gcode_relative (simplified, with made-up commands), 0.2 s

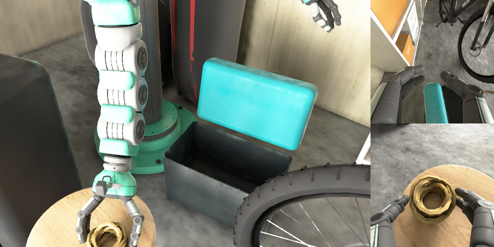R 615 -632 487, 37 -57 -74, -84 -55 0, 90, tips 0 -55 146, 12 52 147, -12 52 147. L 674 223 721, 70 1 -71, 2 -100 0, 30, tips 0 24 146, 12 -23 147, -12 -23 147. Camera 988 -799 1114, -52 57 -63, 74 67 0

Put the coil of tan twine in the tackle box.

T1 G91 G1 X0.0 Y0.0 Z0.0 A0.0 B0.0 C0.0 S82.2
T1 M100 (thumb) 0.0 1.0 0.0
T1 M100 (index) 0.0 -3.3 0.0
T1 M100 (middle) 0.0 -3.3 0.0
T2 G91 G1 X0.0 Y0.0 Z0.0 A0.0 B0.0 C0.0 S30.3
